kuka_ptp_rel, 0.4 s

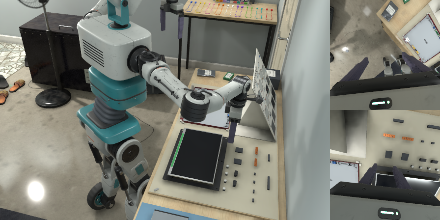R joints 95 103 -104 115 -95 82 -113, 292 -505 83, 0 0 -100, -82 -57 0, 60. L joints 117 27 -96 85 -67 98 -121, 475 119 313, 0 0 -100, 0 -100 0, 128. Torso joints 390. Base. Camera -660 -1162 1003, 53 62 -58, 77 -64 1

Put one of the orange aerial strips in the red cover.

R: PTP_REL {A1 0.49, A2 0.49, A3 0.02, A4 -16.76, A5 2.40, A6 -0.62, A7 -17.38}
L: PTP_REL {A1 0.01, A2 0.04, A3 0.00, A4 0.10, A5 0.00, A6 -0.03, A7 0.05}
